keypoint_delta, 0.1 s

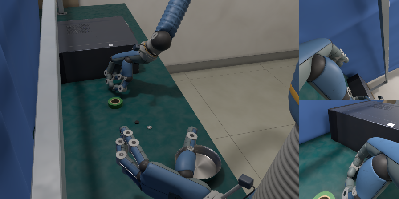R -153 743 1143, -34 89 -32, -65 2 76, 0, tips 30 57 176, 33 89 179, 11 72 101, -19 69 90. L 30 546 615, -9 -7 99, 100 2 9, 154, tips 26 17 196, 37 -167 199, 7 -168 200, -22 -169 194. Camera 765, 1 57 82, 100 -1 0

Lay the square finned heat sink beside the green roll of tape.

R495515502494501507495500508t501505498i501495497m500499501r500500500 L500500500500500500500499500
